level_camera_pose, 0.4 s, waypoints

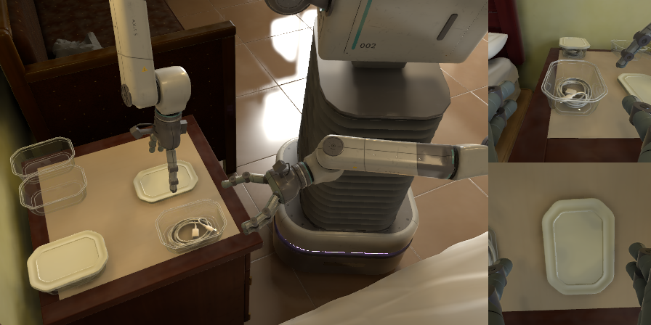R -194 799 731, -17 98 -8, -41 1 91, 126, tips 0 -73 145, 12 72 147, -12 72 147. L -10 800 613, -91 22 -36, -37 0 93, 118, tips 0 68 146, 12 -67 146, -12 -67 146. Camera 1424, 0 73 68, 100 -1 0
R452700433483598492459501591126t500500500i500500500m500500500 L497700403409522464463500593118t500500500i500500500m500500500

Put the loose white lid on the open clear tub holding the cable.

R450702436484598492459501591126i500499500 L497700403409522465464500593118
